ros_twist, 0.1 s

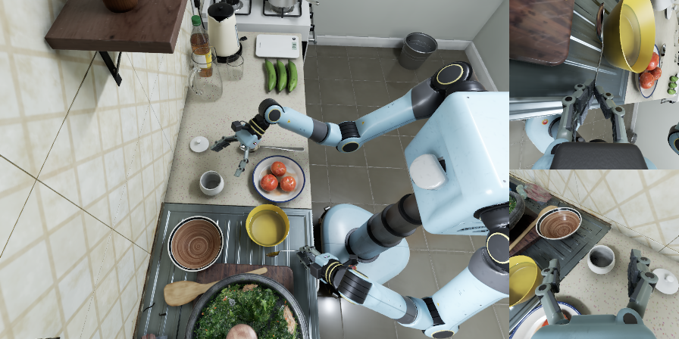R 718 -63 155, 64 55 -54, 65 -76 -1, 104. L 445 191 33, 43 -53 -73, 10 -78 62, 2. Camera 606 399 965, 1 -48 -88, -100 -4 1

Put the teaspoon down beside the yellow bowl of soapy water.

right_twist: {linear: {x: 0.001, y: 0.000, z: 0.000}, angular: {x: 0.00, y: 0.00, z: 0.00}}
right_gripper: {position: 0.104}
left_twist: {linear: {x: 0.001, y: -0.005, z: -0.036}, angular: {x: 0.00, y: 0.00, z: 0.00}}
left_gripper: {position: 0.000}
